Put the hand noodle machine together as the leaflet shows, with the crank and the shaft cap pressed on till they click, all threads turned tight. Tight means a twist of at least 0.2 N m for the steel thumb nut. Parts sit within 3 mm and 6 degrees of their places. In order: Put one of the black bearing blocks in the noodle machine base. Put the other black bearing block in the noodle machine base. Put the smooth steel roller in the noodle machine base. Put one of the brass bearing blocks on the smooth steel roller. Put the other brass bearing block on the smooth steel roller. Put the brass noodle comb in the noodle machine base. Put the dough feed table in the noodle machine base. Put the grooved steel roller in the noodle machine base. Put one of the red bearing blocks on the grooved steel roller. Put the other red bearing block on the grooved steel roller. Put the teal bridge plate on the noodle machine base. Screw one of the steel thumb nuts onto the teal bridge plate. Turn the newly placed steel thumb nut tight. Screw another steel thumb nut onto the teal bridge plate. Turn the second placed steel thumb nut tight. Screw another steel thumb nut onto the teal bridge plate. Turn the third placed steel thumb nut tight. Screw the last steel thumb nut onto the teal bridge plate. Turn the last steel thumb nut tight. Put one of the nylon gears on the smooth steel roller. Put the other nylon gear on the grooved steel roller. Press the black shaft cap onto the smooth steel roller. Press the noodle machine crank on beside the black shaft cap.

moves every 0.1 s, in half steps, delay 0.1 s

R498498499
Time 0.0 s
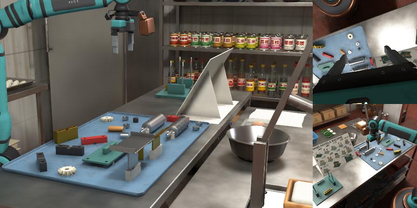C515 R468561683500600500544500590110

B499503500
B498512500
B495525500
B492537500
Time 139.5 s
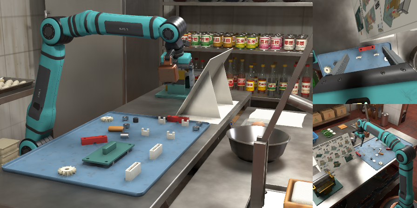C515 R525593658511595529594500465099

R498608499
R497594501
R497574501
R497546501
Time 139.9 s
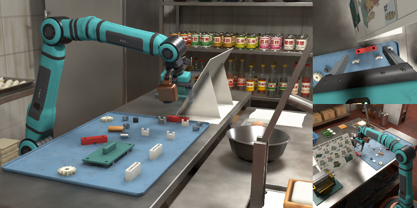C515 R525610657511595529593500464099

hold
hold
hold
hold
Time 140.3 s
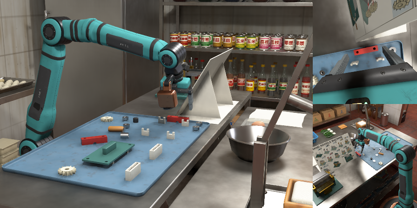C515 R525615657511595529593500464099

hold
hold
R499498502
R501498503
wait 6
R497514501
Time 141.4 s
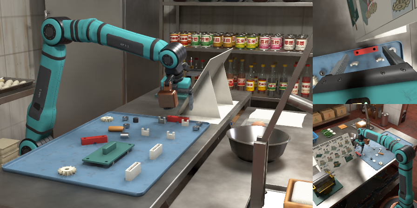C515 R525615658511595529593500464099

R497530501
R497548501
R497556501
R497552501
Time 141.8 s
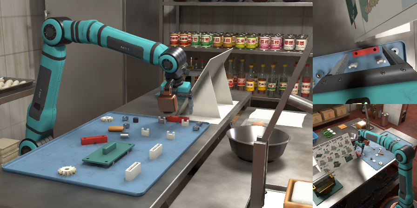C515 R525620658511595529593500464099

R497542501
R497524501
hold
hold
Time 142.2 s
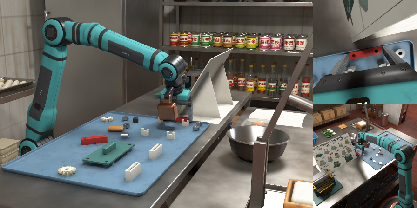C515 R525627658511595529593500464099

R497498501500500500460
R497498501500500500460
R499498502500500500460
R500496500500500500490
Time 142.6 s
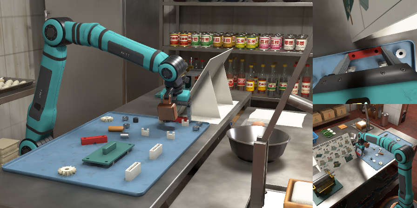C515 R525627658511595529593500464089

R500496500500500500490
R497496501500500500490
R497498501
hold
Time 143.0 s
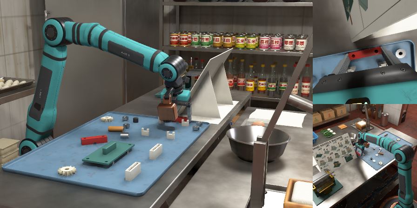C515 R525627658511595529593500464089

hold
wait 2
R499478502
R499454502
R497422501
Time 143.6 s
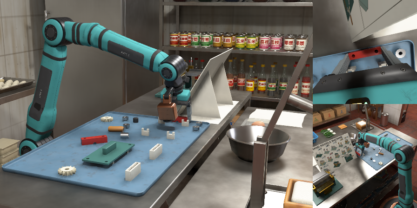C515 R525626658511595529593500464089

R497398501
R499382502
R500374504
R499372515
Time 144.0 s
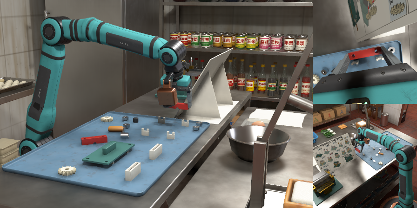C515 R525610658511595529593500464089

R498372530
R499380558500498500500
R499392585
R500414613
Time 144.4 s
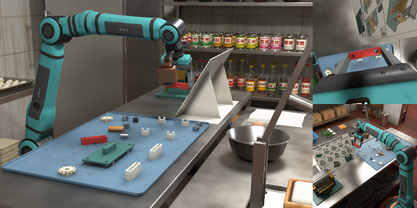C515 R525590663511595529593500465089

R500436635
R501458649
R502470657
R500478660
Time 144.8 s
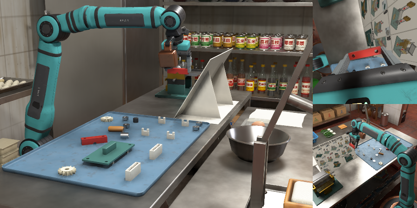C515 R526580685511595528594500465089

R500482660503498499500
R500480662
R502482661
R502482661
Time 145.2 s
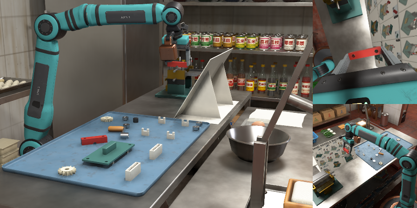C515 R526578711511595529594500465089

R500482662500498500500
R500480662
R500480660
R502480661503498499500
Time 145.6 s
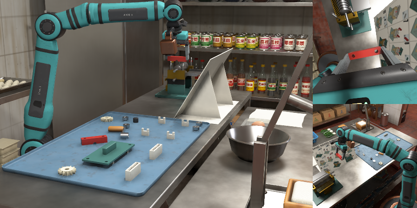C515 R527575737510595528594500466089

R500484660
R501492651503498499500
R500502635
R500520595
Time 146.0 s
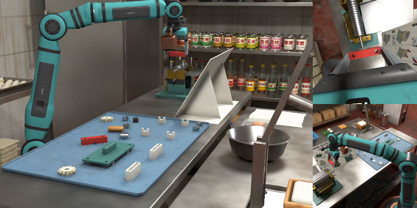C515 R527573762510595529594500467089

R499536554
R498532521
hold
hold
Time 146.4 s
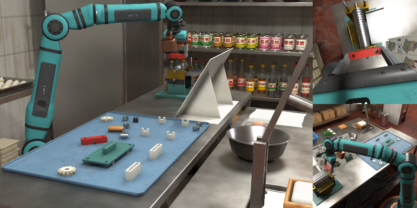C515 R528578772510595529594500467089

hold
R498498499
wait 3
R497496496
hold
hold
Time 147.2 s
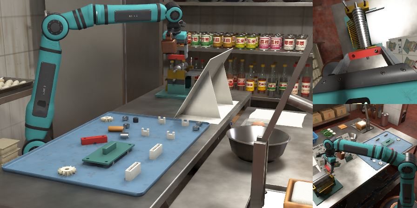C515 R528579772510595529594500467089

hold
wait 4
R496506500
R496514500
R496522500
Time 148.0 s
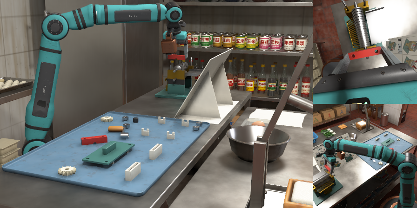C515 R528579772510595529594500467089

R496528500
R496542498
R496554498
R498556499
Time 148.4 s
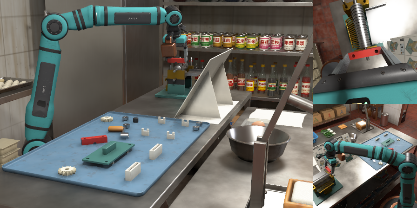C515 R527584772510595529594500467089

R498548499
R498528499
R496512500
hold
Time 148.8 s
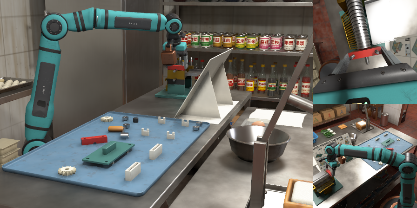C515 R528592772510595529594500467089

hold
hold
R498502499500500500510
R498502499500500500507
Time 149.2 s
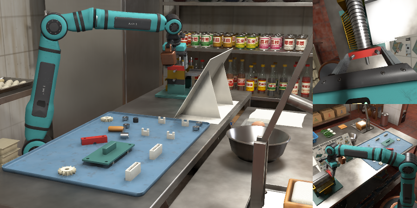C515 R527593772510595529594500467090

hold
hold
hold
hold
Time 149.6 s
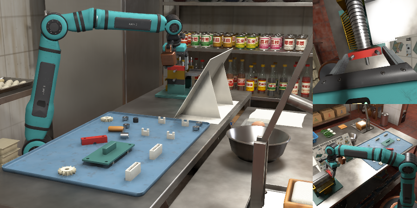C515 R527593772510595529594500467096

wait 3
R496476498
R494454495
R483440468498496499500
R470440437496492498500
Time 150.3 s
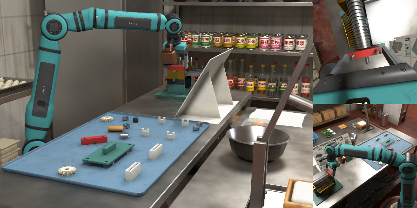C515 R527591772510595529594500467096

R454464397495488497500
R441488370492486498500
R433508355492484498500
R431516350489484499503
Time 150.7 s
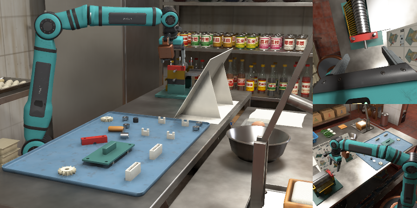C515 R522584758510596528596498472096

R431520347489484499500
R430520344489484499500
R430522344489484499500
R430520344489484499500
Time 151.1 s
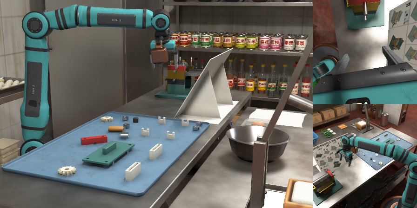C515 R511587734508597524598496481099

R430520344489484499500
R429520346489482499500
R429522346491482500500
R429522346491482500500
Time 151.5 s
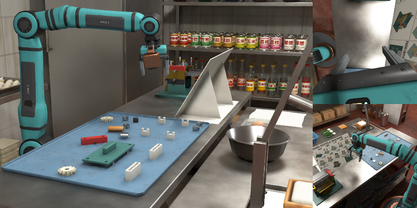C515 R500591709507598520599495491099

R430522344488484501500
R432522345488484501500
R432520345488484501500
R430520344490482502503
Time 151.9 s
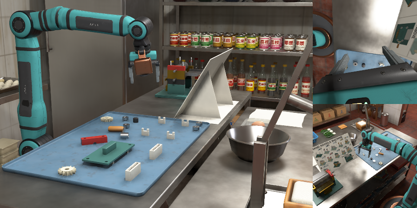C515 R489594684506599516600494501099

R430520344490482502500
R430520344490482502500
R432522345488484501500
R431522347488484501500
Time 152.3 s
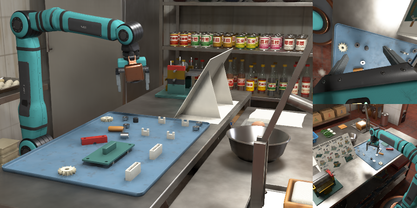C515 R479598659504599512599495511102

R431520347490482502500
R430520344490482502500
R432520345490482502500
R430520344490482502500
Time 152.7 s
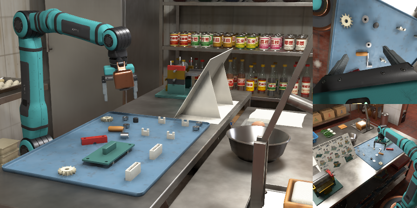C515 R468602634503600508598496521102

R432522345489482503500
R432524348489484503500
R436530359492484503500
R444538377492486503500
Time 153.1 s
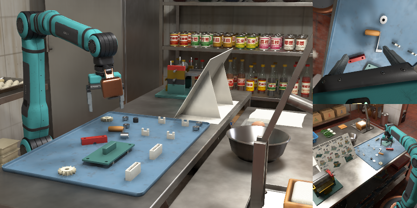C515 R457605609501600504595498530102

R461548414
R477550452
R491538482
hold
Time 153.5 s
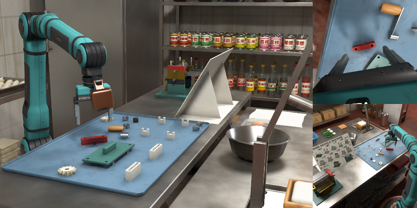C515 R450613593500600501593499536102

hold
hold
R499498502
hold
hold
